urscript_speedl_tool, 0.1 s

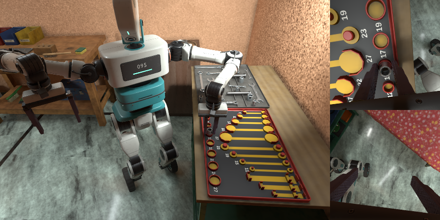R -444 529 596, 0 100 0, -90 0 -43, 128. L 188 749 747, 0 100 3, -100 -1 8, 34. Base. Camera 787, -3 63 78, 100 5 0

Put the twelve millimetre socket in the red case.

speedl(in_tool([0.000, 0.000, 0.000, 0.00, 0.00, 0.00]), a=5) # right
rq_move(0) # right
speedl(in_tool([-0.001, -0.001, -0.030, 0.00, 0.00, 0.00]), a=5) # left
rq_move(172) # left
set_base([0.000, 0.000, 0.00])
